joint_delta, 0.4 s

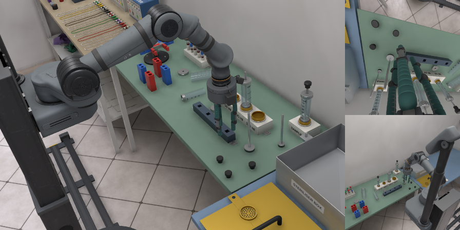R joints 72 -66 66 77 -11 43 109, 550 -197 125, 0 0 -100, -81 58 0, 48. Torso joints 924. Base. Camera -49 -1159 1069, 31 73 -60, 87 -47 -13

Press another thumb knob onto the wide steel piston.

R567471565536534383308500 T499 B500500500
